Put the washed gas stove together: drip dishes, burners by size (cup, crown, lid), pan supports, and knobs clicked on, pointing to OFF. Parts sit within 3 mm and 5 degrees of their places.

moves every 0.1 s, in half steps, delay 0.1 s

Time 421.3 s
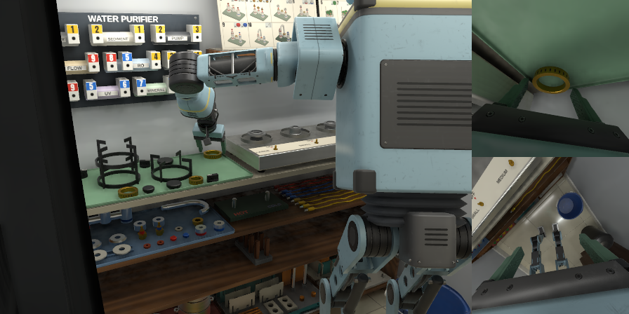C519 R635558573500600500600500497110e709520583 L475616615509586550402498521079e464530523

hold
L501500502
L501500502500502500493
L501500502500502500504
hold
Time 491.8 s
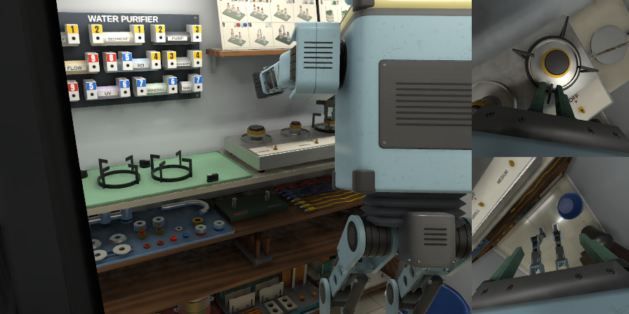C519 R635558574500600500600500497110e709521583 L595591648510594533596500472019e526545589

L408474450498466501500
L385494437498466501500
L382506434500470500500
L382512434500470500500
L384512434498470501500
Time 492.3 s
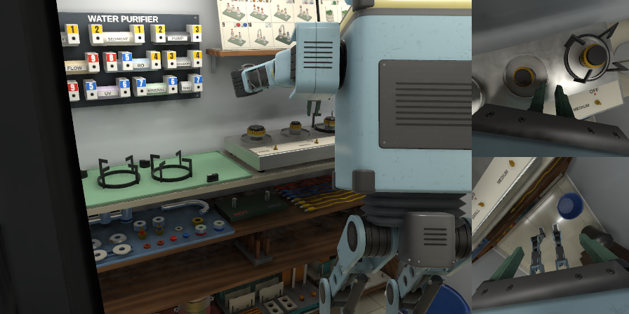C519 R635558574500600500600500497110e709521583 L572584635500594535600500500019e505544581

L383514432498470501500
L381514433498468501500
L381512431498466501500
L384512429500464500500
L387512430500464500500
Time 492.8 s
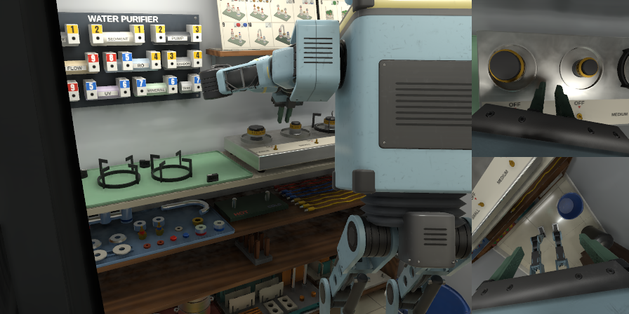C519 R635558574500600500600500497110e709521583 L537588615489594533595500532019e476540554

L386512429498462501500
L385510427498462501500
L385510427500464500500
L390512427500466500500
L389512425498466501500
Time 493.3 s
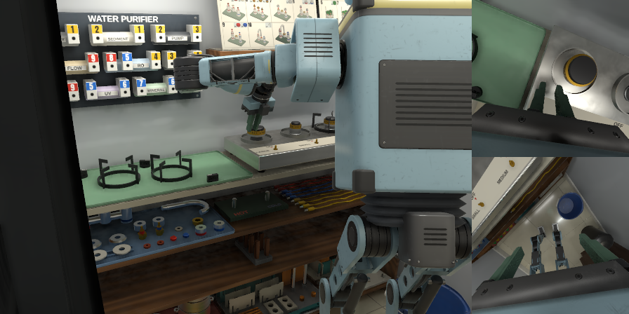C519 R635558574500600500600500497110e709521583 L510590597479594528580500560019e465530530

L389510425498466501500
L387510424500468500500
L390512423500468500500e511432408
L392512422500468500500e517444423
L393510424500468500500e521450432
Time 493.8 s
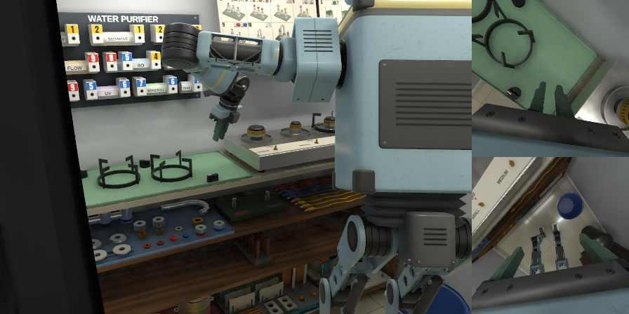C519 R635558574500600500600500497110e709521583 L480593576472594520558500582019e464510503

L399510428500470500500e520458447
L425520446498474501500e511480474
L452524465498478501500e503498490
L478522483500484500500e499506503
L492512497500490500500
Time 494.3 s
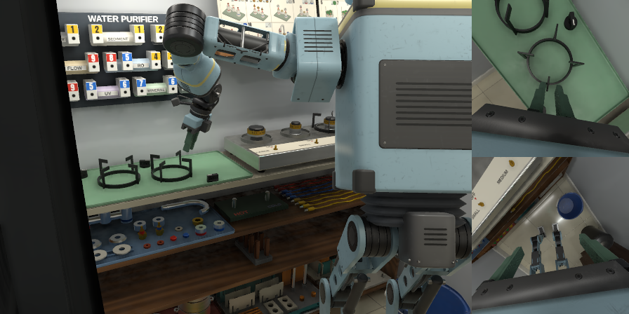C519 R635558574500600500600500497110e709521583 L457598559468594512535500594019e468501491

L500506500
hold
hold
hold
hold
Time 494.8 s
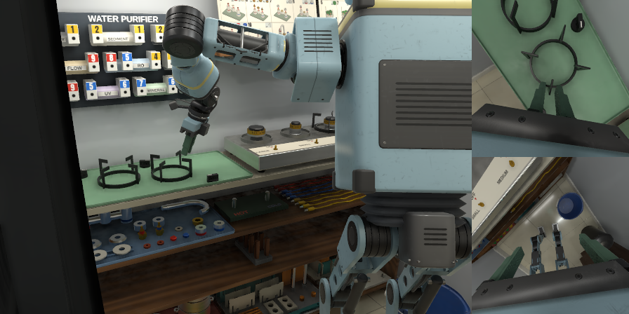C519 R635558574500600500600500497110e709521583 L456599559467594510530500595019e467502492

L494516507
L489532511500502500500
L492536507
L497530503
L500522500
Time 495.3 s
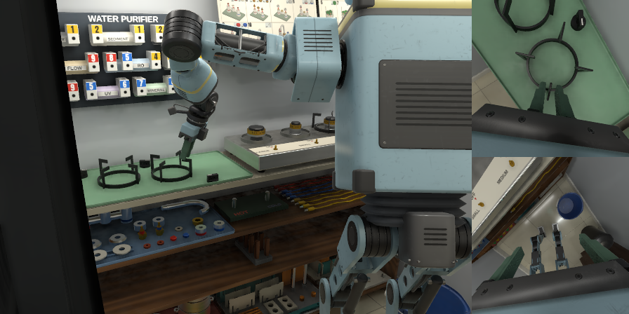C519 R635558574500600500600500497110e709521583 L455606560467594511531500595019e466505496

L500516500
hold
hold
L502500499500500500481
hold
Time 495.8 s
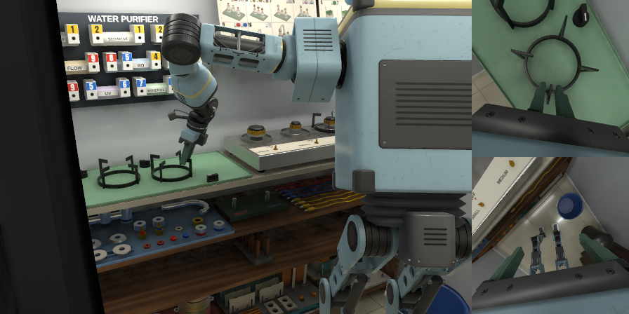C519 R635558574500600500600500497110e709521583 L455608560467594511531500595019e465506497

hold
hold
hold
hold
L500474500
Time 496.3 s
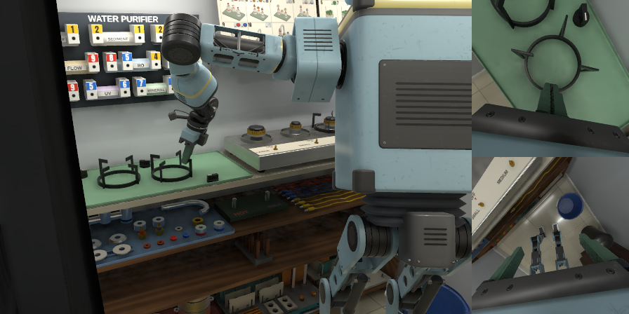C519 R635558574500600500600500497110e709521583 L455608560467594511531500595003e465506497

L503444503
L514418508501504502500e513472463
L529406514503510501500e515476462
L542406524503512501500
L550414530500514500500
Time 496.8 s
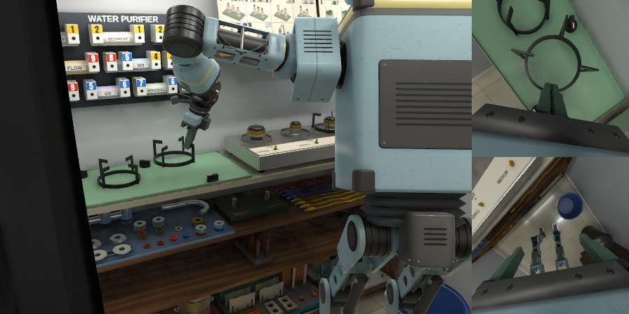C519 R635558574500600500600500497110e709521583 L458593562468594512534500594003e468501491

L560436539500522500500
L567456545501528502500
L575472550501532502500
L582482556500536500500
L588488560502536499500
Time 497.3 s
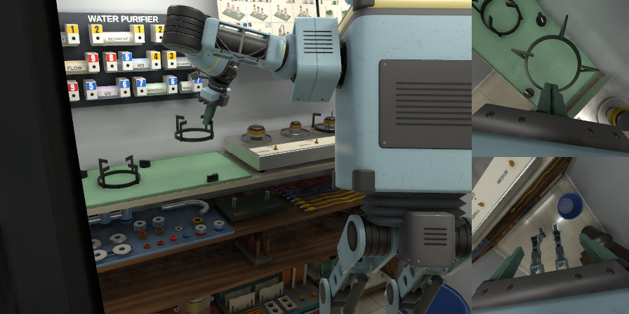C519 R635558574500600500600500497110e709521583 L475577572471594518554500584003e467501494

L588492560502536499500
L585492557500536500500
L581492554501536502500
L576492552503536501500
L575492550502536499500
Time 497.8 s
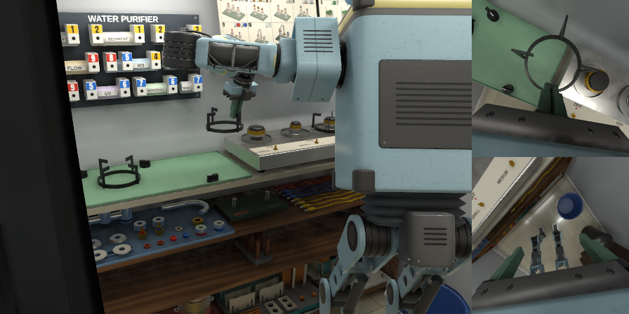C519 R635558574500600500600500497110e709521583 L498575588479594527579500561003e463515513

L575492550502536499500
L575492550502536499500
L575492550500536500500e523548581
L575492550501536502500
L579492553503536501500
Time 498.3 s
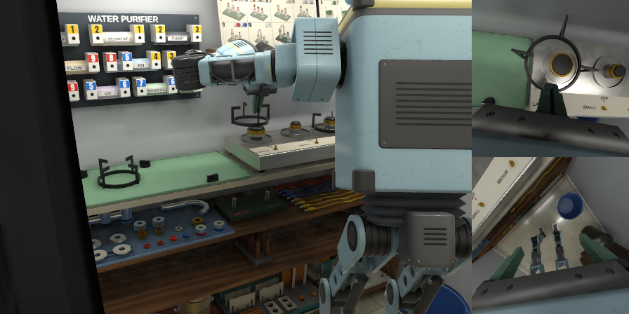C519 R635558574500600500600500497110e709521583 L519573602490594532595500531003e466531535

L583492553502536499500
L584492555502536499500
L582492556502536499500
L575500550503536501500
L569510544503536501500
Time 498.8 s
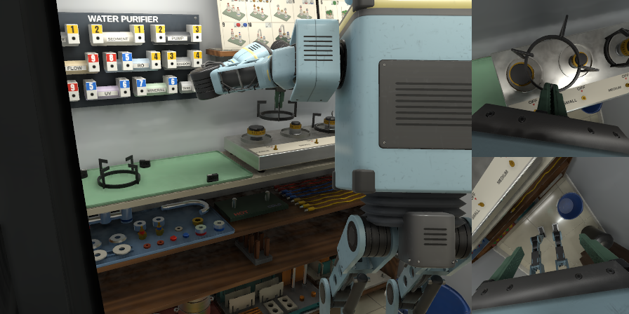C519 R635558574500600500600500497110e709521583 L542572618502594534600500494003e481542560

L560530537502532499500
L547546531502524499500
L529556519502516499500
L514552508502510499500
L504536500
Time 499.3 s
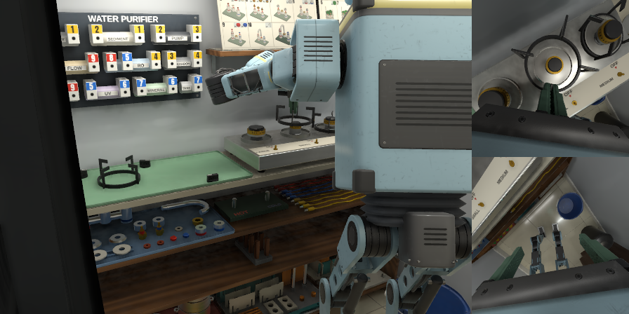C519 R635558574500600500600500497110e709521583 L555581627510594533596500471003e488547566

L500516500
L500506500
hold
hold
hold
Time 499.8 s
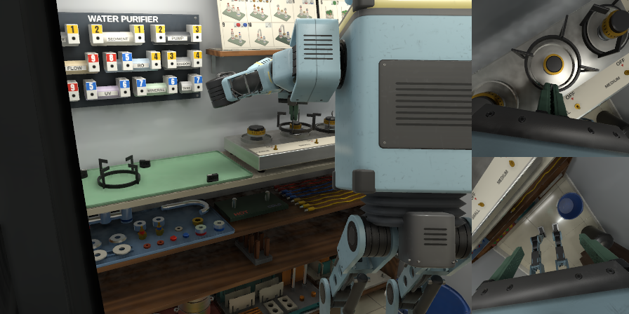C519 R635558574500600500600500497110e709521583 L555586627510594533595500469003e488549565

hold
L497510499
L497524499
L499526498
L500516500
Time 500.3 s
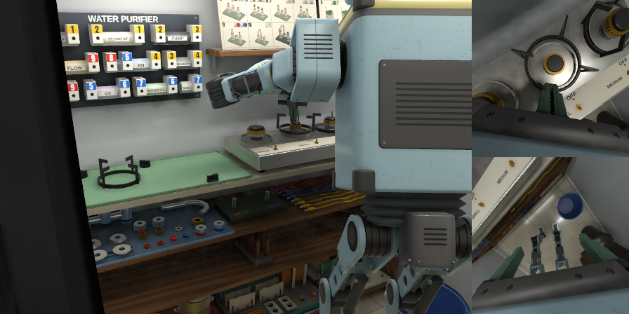C519 R635558574500600500600500497110e709521583 L555589627510594533595500469003e488550565

L500510500
L500508500
hold
hold
hold
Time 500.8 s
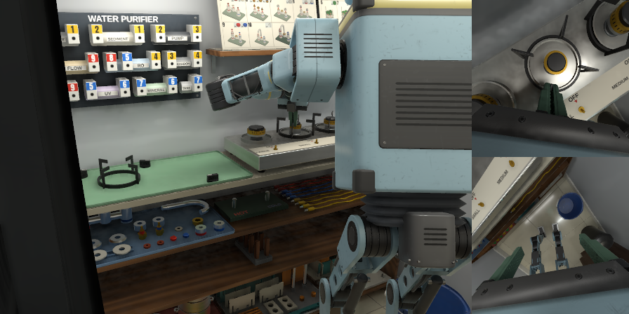C519 R635558574500600500600500497110e709521583 L555592627510594533595500469003e488551564

hold
hold
L500502500500502500516
hold
hold
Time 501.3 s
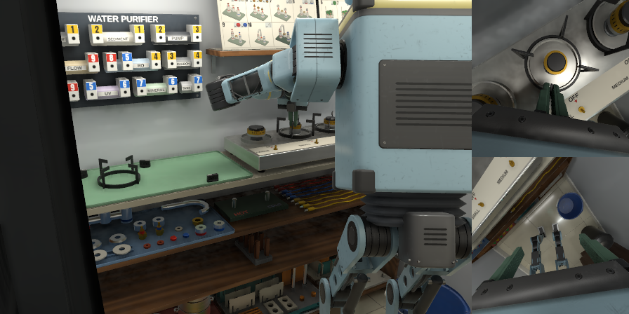C519 R635558574500600500600500497110e709521583 L555592627510594533595500469013e488551564

hold
hold
hold
L495470498500494500500
L484442493499486498500
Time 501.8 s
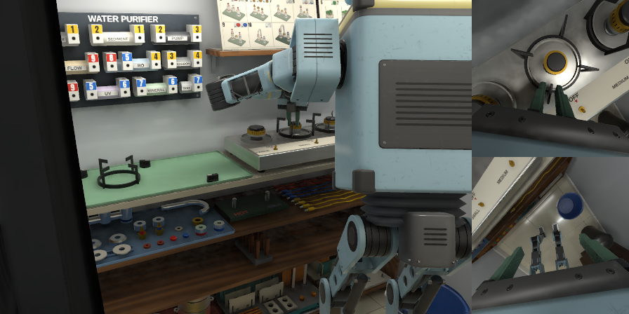C519 R635558574500600500600500497110e709521583 L555592627511594533595500468019e488551564

L453428478499476498500
L419438459500470500500
L395462446500468500500
L382492439498468501500
L379508438498470501500
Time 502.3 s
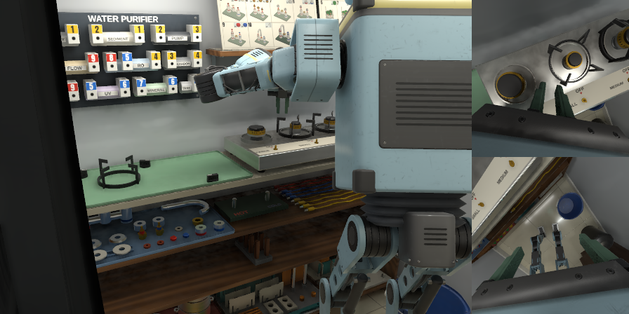C519 R635558574500600500600500497110e709521583 L539578619504594535600500490019e477542554

L377512438500470500500
L380514435500470500500
L379514433500470500500
L379514433498468501500
L380512435498466501500e499412397
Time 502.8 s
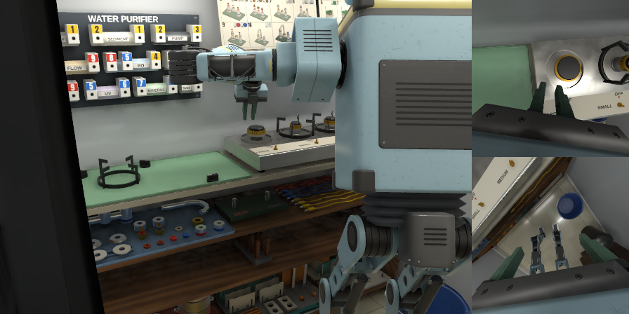C519 R635558574500600500600500497110e709521583 L506581601494594534598500519019e463523522

L377512432500464500500e510420404
L380512429500462500500e517430416
L380514429500462500500e522440429
L382516428498464501500e522452442
L382514428498466501500e522462451
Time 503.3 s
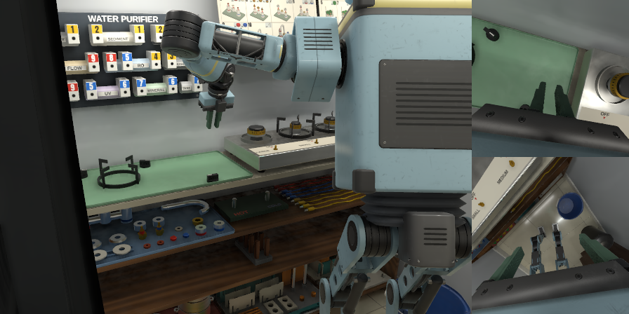C519 R635558574500600500600500497110e709521583 L474584582483594530586499550019e466502498

L384512427500468500500e520470458
L385514427500468500500e517478466
L387512426500468500500e513486473
L387512426498470501500e509494479
L387514426498470501500
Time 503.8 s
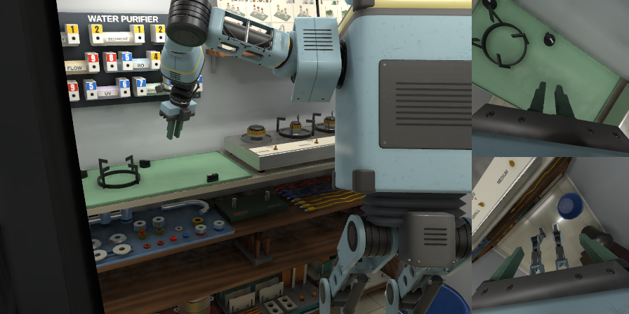C519 R635558574500600500600500497110e709521583 L443588562475594523566499575019e471495487

L395520429500468500500
L407528438500468500500
L436540456498476501500
L462546474499482503500
L485536489501490502500
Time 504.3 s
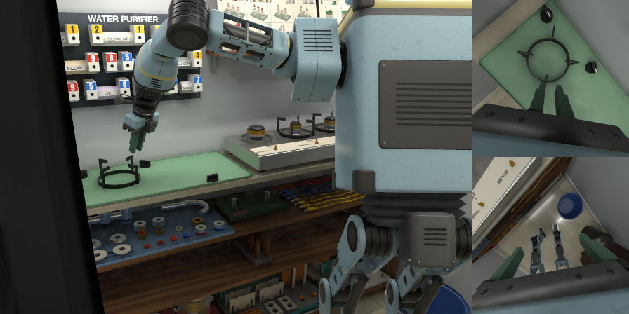C519 R635558574500600500600500497110e709521583 L417594544470594515544499590019e470497487

L497520497500496500500
L500508500
Le499506496
hold
hold
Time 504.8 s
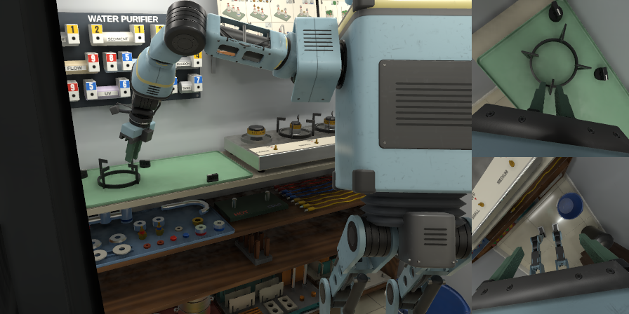C519 R635558574500600500600500497110e709520583 L415600543469594514539499592019e469500488

hold
L497514508
L492528512499500503500
L493534509
L496530506
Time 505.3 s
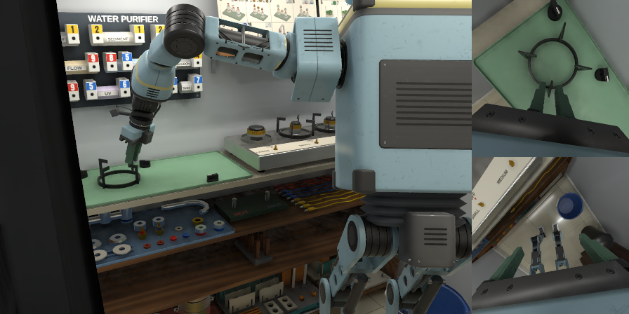C519 R635558574500600500600500497110e709521583 L414603544468594513540500592019e467502491

L499522503
L499514498
hold
hold
hold
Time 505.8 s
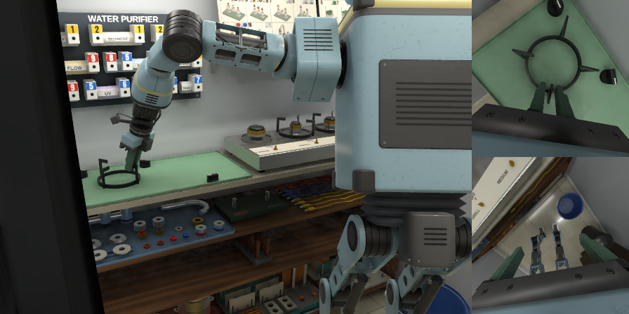C519 R635558574500600500600500497110e709521583 L413608545468594513539500592019e466504494

L500500500500500500481
hold
hold
hold
hold
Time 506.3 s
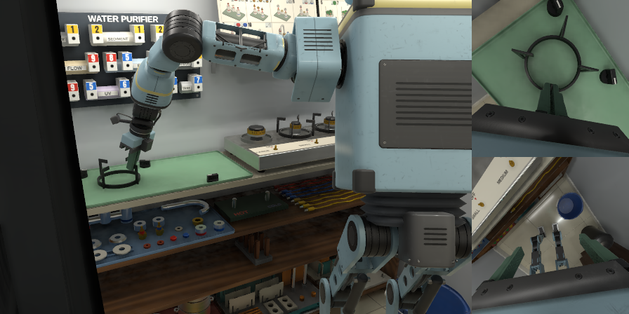C519 R635558574500600500600500497110e709521583 L413608545468594513539500592003e466504494

hold
L503474503
L511446506500498500500
L530426516502498499500
L556424528502498499500e520464469
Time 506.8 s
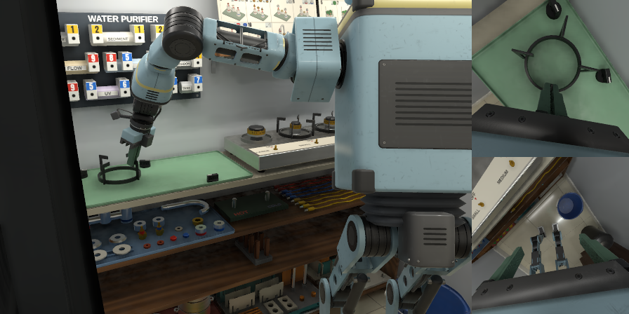C519 R635558574500600500600500497110e709521583 L415601546468594513539500592003e468499490

L575438537e515472479
L587458546e510478492
L594472549500498500500e503488503
L595480551
L592482550
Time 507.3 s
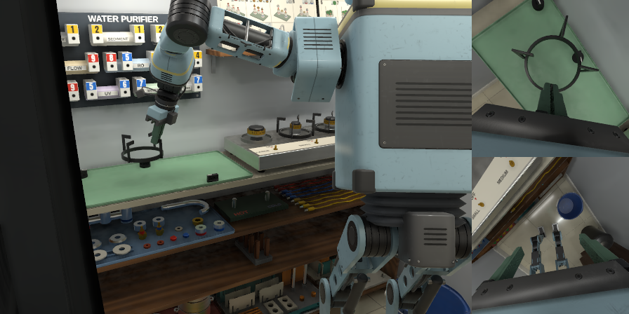C519 R635558574500600500600500497110e709521583 L435589556468594512537500593003e471495488

L594480549
L595482551502498499500
L593482552e482534537
L594482553500498500500
L592480554
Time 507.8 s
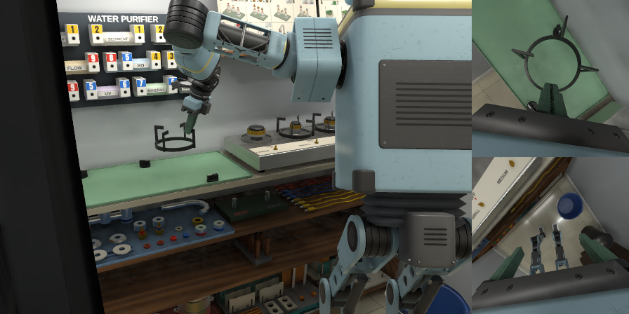C519 R635558574500600500600500497110e709521583 L463583571468594512535500594003e466501497

L594482553500498500500
L593480556
L591482557
L594482558500498500500
L591482557
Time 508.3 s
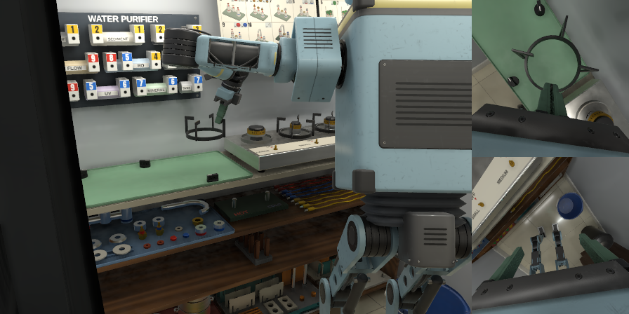C519 R635558574500600500600500497110e709521583 L485579584468594511534500594003e463515514

L591480557
L590480559501498502500e539578616
L590482559e548546617
L590486559e554520610
L590494559e557502602
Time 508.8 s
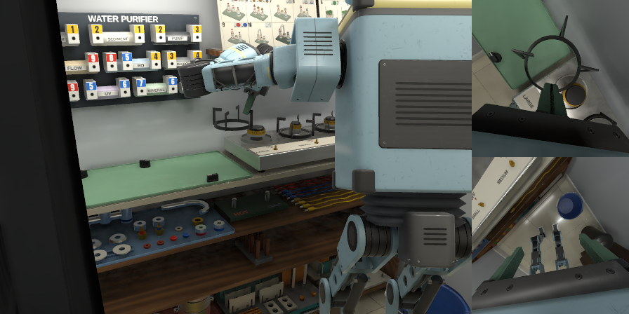C519 R635558574500600500600500497110e709521583 L512574602468594510531500595003e474537550

L582514556502498499500e552490585
L572536547e546482568
L548550530e532486543
L523550515501500502500e516496519
L506538504
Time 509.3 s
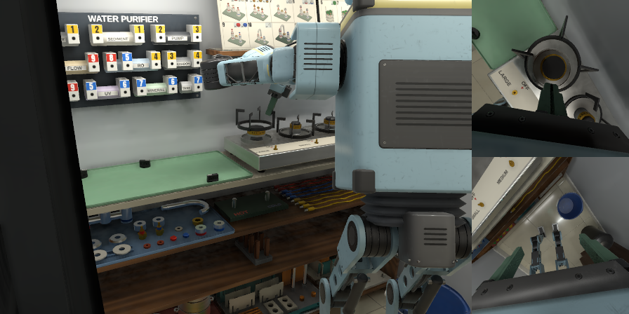C519 R635558574500600500600500497110e709521583 L529580614468594510531500595003e484535565

L502520499
hold
L500500500
hold
hold
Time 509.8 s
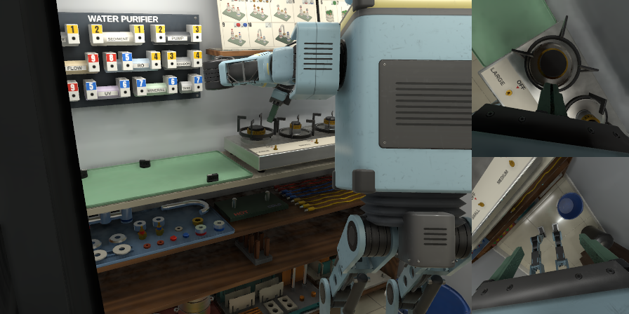C519 R635558574500600500600500497110e709521583 L530586614468594510531500595003e485536566

hold
L499512496
L500524494
L500526496
L501518497
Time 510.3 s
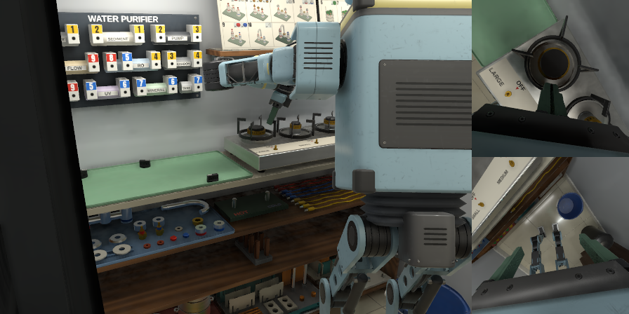C519 R635558574500600500600500497110e709521583 L530589614468594510531500595003e484537565

L500512500
L500508500
hold
hold
hold
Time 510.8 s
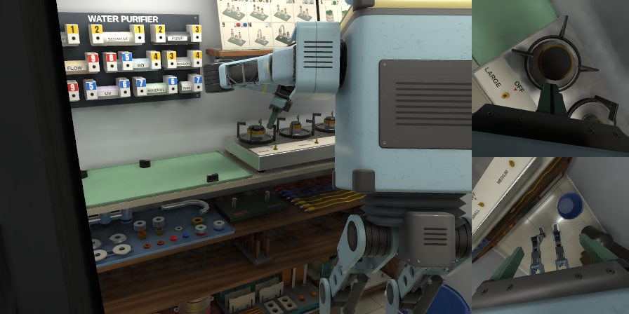C519 R635558574500600500600500497110e709521583 L530592614467594510531500595003e485538565

hold
hold
L500502500500498500516
hold
hold
